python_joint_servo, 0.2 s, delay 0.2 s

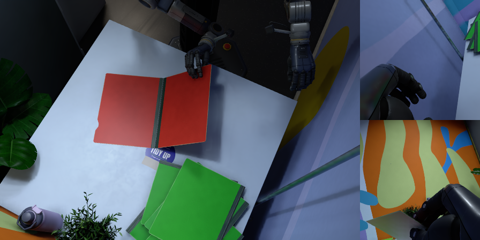R joints -8 -27 -36 95 -124 -93 151, 333 -170 877, 93 -31 -17, -9 -67 73, 0, tips 16 40 124, 23 51 125, 4 52 124, -13 51 121, -27 49 109. L joints 36 28 -54 123 11 -79 18, 500 108 954, 36 -9 -93, -90 22 -37, 30, tips 15 -24 124, 21 -70 126, 4 -69 125, -13 -70 121, -27 -72 109. Torso joints 530. Camera 889 -438 2089, -32 11 -94, 32 95 0
right.servo_j([-0.131, -0.472, -0.620, 1.654, -2.156, -1.630, 2.628])
right.gripper.move(0.000)
right.move_thumb(0.016, 0.040, 0.124)
right.move_index(0.023, 0.051, 0.125)
right.move_middle(0.004, 0.052, 0.124)
right.move_ring(-0.013, 0.051, 0.121)
right.move_little(-0.027, 0.049, 0.109)
left.servo_j([0.636, 0.494, -0.947, 2.140, 0.197, -1.386, 0.315])
left.gripper.move(0.030)
left.move_thumb(0.015, -0.024, 0.124)
left.move_index(0.021, -0.070, 0.126)
left.move_middle(0.004, -0.069, 0.125)
left.move_ring(-0.013, -0.070, 0.121)
left.move_little(-0.027, -0.072, 0.109)
torso.move(0.530)

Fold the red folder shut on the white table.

right.servo_j([-0.138, -0.490, -0.420, 1.841, -2.026, -1.511, 2.824])
right.move_thumb(0.018, 0.063, 0.113)
right.move_index(0.020, 0.037, 0.120)
right.move_middle(0.005, 0.048, 0.122)
right.move_ring(-0.012, 0.047, 0.119)
right.move_little(-0.026, 0.048, 0.108)
left.servo_j([0.635, 0.494, -0.947, 2.140, 0.197, -1.386, 0.316])
left.gripper.move(0.031)
left.move_middle(0.004, -0.070, 0.125)
left.move_ring(-0.013, -0.069, 0.121)
